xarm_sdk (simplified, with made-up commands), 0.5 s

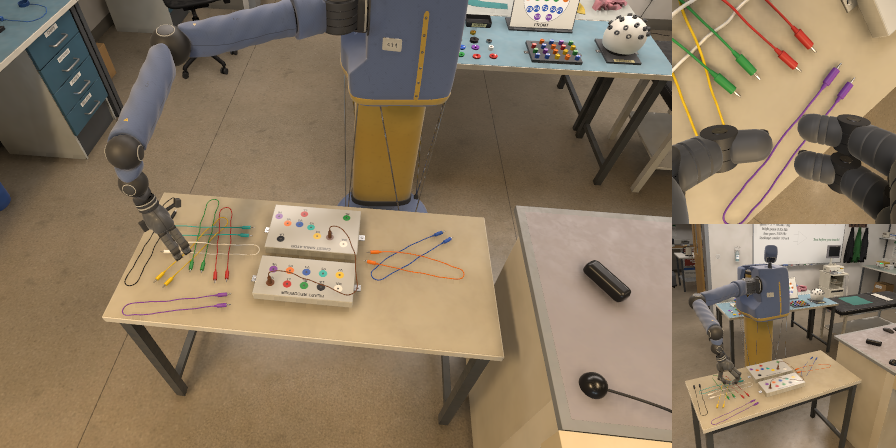R 786 -724 151, 18 26 -95, 70 65 31, 17, tips 0 -20 158, 15 19 160, -15 19 160. Base. Camera 1591 -227 1249, -64 -1 -77, -1 100 0
arm.set_servo_cartesian([785.7, -724.3, 150.6, 162.1, -3.7, 134.1])
arm.set_gripper_position(93)
arm.move_thumb(0.0, -20.1, 158.4)
arm.move_index(15.2, 19.1, 160.3)
arm.move_middle(-15.2, 19.0, 159.8)
base.move(0.0, 0.0, 0.0)

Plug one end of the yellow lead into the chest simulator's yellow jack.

arm.set_servo_cartesian([775.6, -821.1, 70.9, 179.9, 7.2, 149.7])
arm.move_thumb(0.0, -20.6, 158.5)
arm.move_index(15.2, 19.9, 160.0)
arm.move_middle(-15.2, 19.3, 159.8)
